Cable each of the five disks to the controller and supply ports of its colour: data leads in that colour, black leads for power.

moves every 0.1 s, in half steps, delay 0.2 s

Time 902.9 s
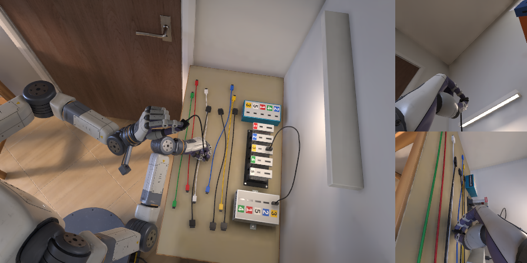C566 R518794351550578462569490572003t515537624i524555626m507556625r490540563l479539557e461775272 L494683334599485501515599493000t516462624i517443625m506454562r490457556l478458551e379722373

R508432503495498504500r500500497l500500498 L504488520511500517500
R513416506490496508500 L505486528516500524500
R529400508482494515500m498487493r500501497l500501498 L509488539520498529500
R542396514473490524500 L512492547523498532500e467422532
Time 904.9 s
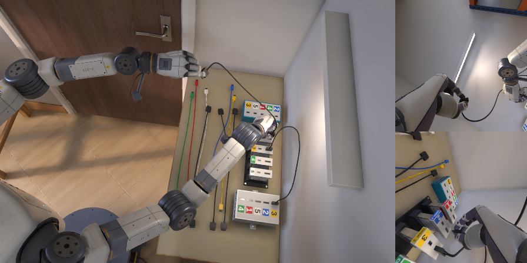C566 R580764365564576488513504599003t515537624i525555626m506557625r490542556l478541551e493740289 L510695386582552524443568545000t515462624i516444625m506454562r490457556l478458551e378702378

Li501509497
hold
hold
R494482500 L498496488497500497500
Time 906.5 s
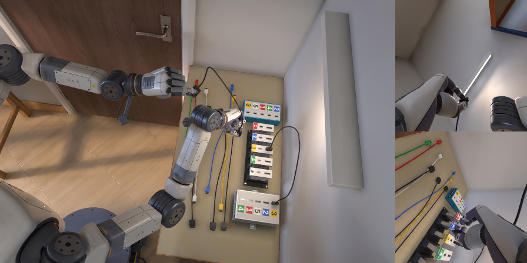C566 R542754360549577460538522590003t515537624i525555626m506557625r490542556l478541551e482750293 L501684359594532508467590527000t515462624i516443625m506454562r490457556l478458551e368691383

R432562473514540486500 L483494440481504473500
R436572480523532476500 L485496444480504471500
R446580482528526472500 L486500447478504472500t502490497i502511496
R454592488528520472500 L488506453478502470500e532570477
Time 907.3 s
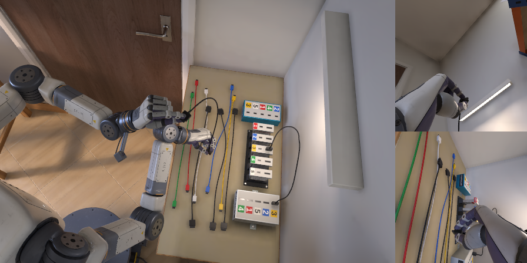C566 R519783352547578458574492567003t515537624i525555626m506557625r490542556l478541551e463772278 L495682338600496500504600500000t516462624i516443625m506454562r490457556l478458551e377714377

R498542501r500501500 L500510489494500490500
R498520501t503520492i497491496m500492495r500500501l500499501 L500504494498500494500i501509497
R497508499t501505497i498501498m500500498r500499503l501499503
Rt500494500i500508500m500506500r500498508l501498507
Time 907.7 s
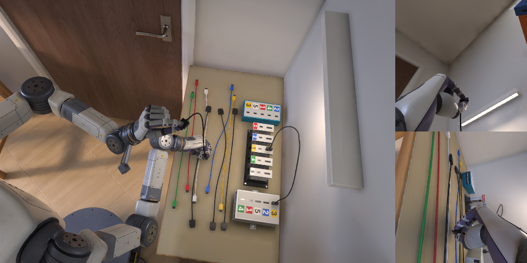C566 R518794352548577459575488565003t515537624i525555626m506557625r490542556l478541551e461775276 L494683334599485501515599494000t516462624i517443625m506454562r490457556l478458551e379719374

Rt500492500i500508499m500507500r500499505l500499505
Rt500491501i500507500m500506501
Rt500496500i500503500m500503500r500500502l500500502
Rm501500500
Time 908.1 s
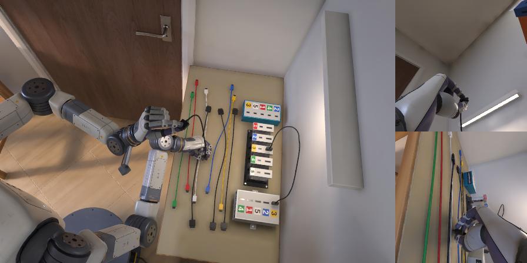C566 R517795352548577459575488565016t515532624i524562625m506563625r490541563l478539557e461775276 L494683334599485501515599494000t516462624i516443625m506454562r490457556l478458551e380719374

Rm500499500r500500502
Rr500500502l501500501
hold
hold
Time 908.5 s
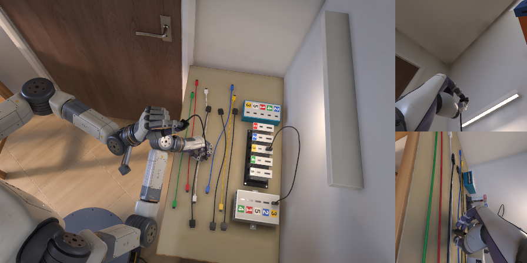C566 R517795352548577459575488565019t515530624i524564625m506564625r490541565l479539559e461775276 L494683334599485501515599494000t516462624i516443625m506454562r490457556l478458551e379719374

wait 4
R504498499 L500504500
R506496498 L500508500
R507494497
R507494497
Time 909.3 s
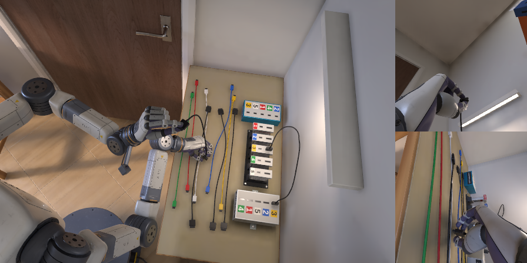C566 R518794352548577459575488565019t515530624i524564625m506564625r490541566l479539559e461775276 L494684334599485501515599494000t516462624i516443625m506454562r490457556l478458551e379719374

hold
hold
R500498500
Rt500504500i500495500m500495500
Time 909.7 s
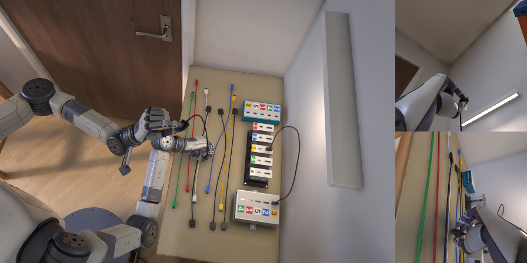C566 R519794352548577459575488565019t515530624i524564625m506564625r490541566l479539559e462774276 L494684334599485501515599494000t516462624i516443625m506454562r490457556l478458551e379719374

hold
Rt500504500i500495500m500495500
Rt500504500i499495500m500495500
Ri500495500m500495500
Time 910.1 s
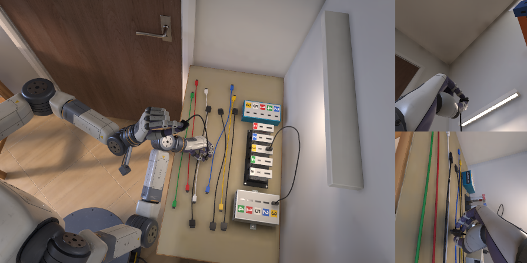C566 R519793352548577459575488565012t515533624i524560625m506559625r490541566l479539559e462774276 L494684334599485501515599494000t516462624i516443625m506454562r490457556l478458551e379719374

Rt500504500i500495500m500495500
Rt500499500i500496500m500500499
Rt501510497i499495498m500495497r500500499
Rt502521493i497491496m499490495r500500497l500500497
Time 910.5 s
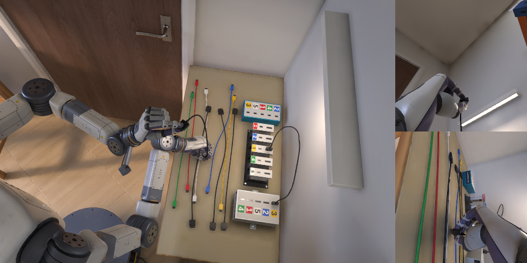C566 R519793352548577459575488565006t515534625i524555626m506555626r490541566l479539559e462774276 L494684334599485501515599494000t516462624i516443625m506454562r490457556l478458551e379719374

Rt503529488i497487494m499486493
Rr500500497
Rr500500497l501501498
Rl501501498
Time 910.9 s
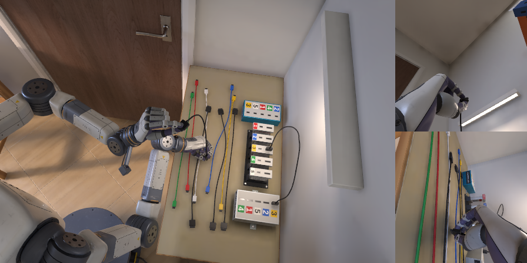C566 R519793352548577459575488565003t515536624i524554625m506554625r490540563l479539557e462774276 L494684334599485501515599494000t516462624i516443625m506454562r490457556l478458551e379719374

Rr500500497l501501498
Rr500500497l500500498
hold
Rm499486493r500501497l500500498
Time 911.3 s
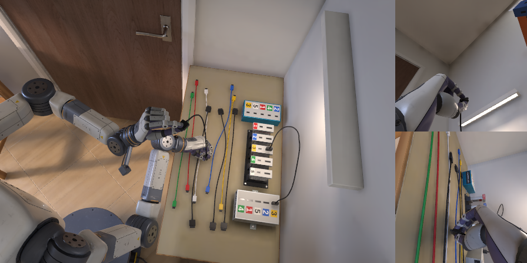C566 R519793352548577459575488565003t515536624i525554625m506555625r490540560l479540554e462774276 L494684334599485501515599494000t516462624i516443625m506454562r490457556l478458551e379719374

hold
hold
Rr499501499l500501499
Rt503526489i496488495m501487493
